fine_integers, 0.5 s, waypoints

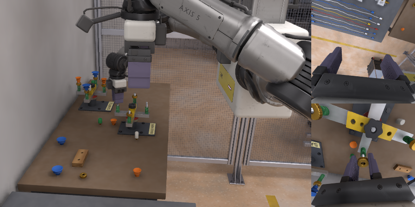R 477 -342 999, 0 0 -100, -38 93 1, 25. L 380 440 1387, 0 0 -100, 0 -100 0, 94. Base. Camera 379 1058 1592, -5 -92 -40, -100 4 4
47708,-34178,99893,6005,-30807,-76,2487,38012,43969,138673,-31411,-6,-5,9400,0,0,0

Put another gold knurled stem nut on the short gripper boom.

47729,-34183,98493,-2185,-31313,-67,36,38015,43966,138677,-31413,-7,-8,9400,2,1,0
